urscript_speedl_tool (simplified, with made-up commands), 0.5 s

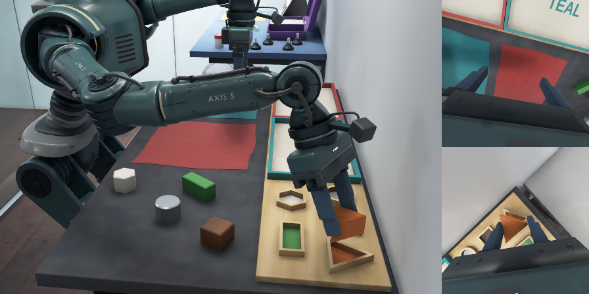R 174 392 576, 32 91 -25, -61 -1 -79, 50. L 45 327 1096, 0 100 0, -13 0 -99, 110. Base. Camera 482, 0 43 90, 100 1 0

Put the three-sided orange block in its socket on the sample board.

right: speedl(in_tool([-0.008, 0.001, 0.050, 0.00, 0.00, 0.00]), a=5)
right: rq_move(162)
left: speedl(in_tool([0.000, 0.000, 0.000, 0.00, 0.00, 0.00]), a=5)
left: rq_move(0)
set_base([0.000, 0.000, 0.000])
